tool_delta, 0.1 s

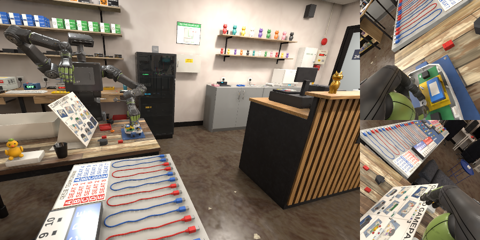R -710 137 1131, 0 100 0, 41 0 -91, 96, tips 15 -12 123, 21 106 124, 4 106 125, -13 107 122, -28 104 102. L -331 439 1150, 0 100 0, -51 0 86, 0, tips 14 -36 124, 16 -58 125, 7 -44 67, -10 -40 59, -21 -40 54. Base. Camera 1244, 1 32 95, 100 -4 0

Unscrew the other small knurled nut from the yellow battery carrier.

R500500500 L500500500500500485501t504480493i503518493m500500498r500499498l500500499 B500500500
